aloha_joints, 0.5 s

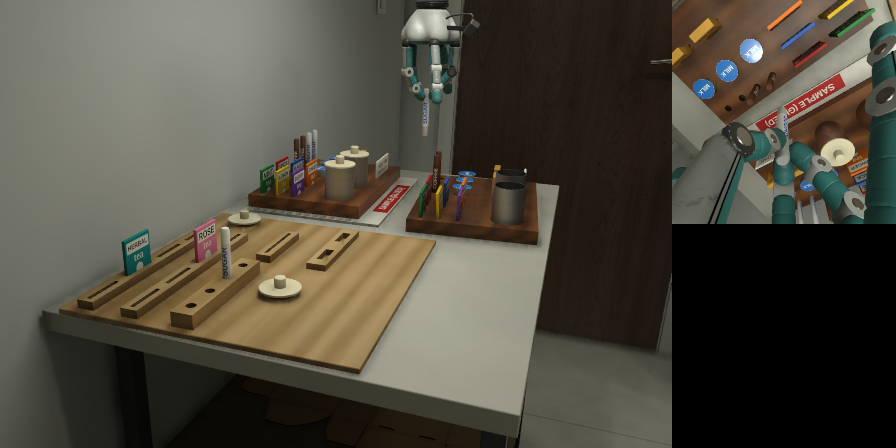R joints 32 34 90 0 56 -37, 560 -311 1020, 0 1 -100, 100 8 0, 7, tips 0 -11 146, 96 -31 142, 6 9 147, -8 10 146, -89 -29 145. Torso joints 731. Base. Camera 292 881 1174, 33 -88 -33, -93 -36 1
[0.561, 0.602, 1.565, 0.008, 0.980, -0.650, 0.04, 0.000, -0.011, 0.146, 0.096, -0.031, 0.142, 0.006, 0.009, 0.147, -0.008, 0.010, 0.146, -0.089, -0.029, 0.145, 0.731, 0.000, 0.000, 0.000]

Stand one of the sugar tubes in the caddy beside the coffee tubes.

[0.680, 0.785, 1.456, 0.001, 0.902, -0.774, 0.00, 0.000, -0.004, 0.142, 0.096, -0.031, 0.142, 0.001, 0.004, 0.144, -0.003, 0.005, 0.143, -0.089, -0.029, 0.145, 0.731, 0.000, 0.000, 0.000]
